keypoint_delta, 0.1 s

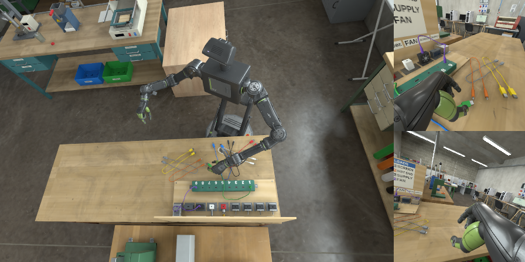R -550 1268 737, 17 79 -59, -46 -47 -75, 21, tips 14 22 124, 15 72 125, 6 43 74, -10 40 66, -21 39 59. L -114 1437 433, -49 77 40, 64 1 77, 22, tips 15 -21 124, 15 -72 125, 6 -43 74, -10 -40 66, -21 -39 60. Base. Camera 1492, -13 89 44, 99 15 0

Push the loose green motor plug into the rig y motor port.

R500500500498498497502502503t500500500i500500500m500500500r500500500l499500500 L500500500497501498503501504t500500499i500500500m500500499r500500500l500500499 B500500500
